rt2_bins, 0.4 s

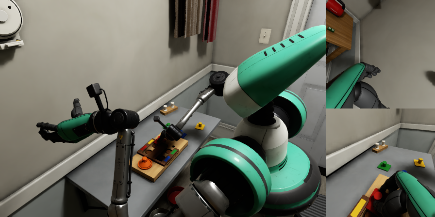R 541 -87 52, 55 15 -82, 27 -96 1, 5, tips 16 32 124, 16 60 125, 7 45 63, -10 43 56, -22 42 51. L 493 396 456, 99 -14 -4, -12 -93 35, 96, tips 15 12 123, 21 -106 124, 4 -106 125, -13 -107 122, -28 -104 102. Base. Camera -78 595 771, 57 -65 -50, -76 -65 -1

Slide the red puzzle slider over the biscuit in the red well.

0 127 145 129 128 128 126 255 128 128 128 128 128 128 128 128 128 128 128 128 128 128 128 128 128 128 128 128 128 0 128 128 128 128 128 128 128 128 128 128 128 128 128 128 128 128 128 128
